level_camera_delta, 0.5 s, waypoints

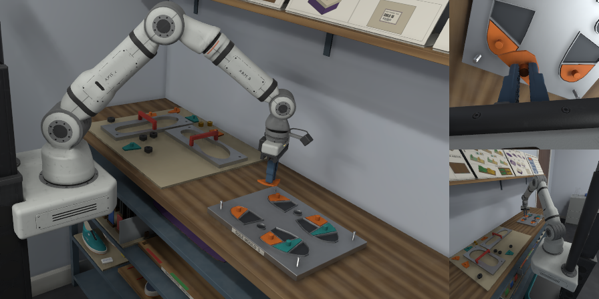R 191 655 1295, -1 100 1, -41 0 -91, 11. Base. Camera 763, 4 41 91, 100 -9 0

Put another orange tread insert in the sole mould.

R634515359499480499489 B500500500
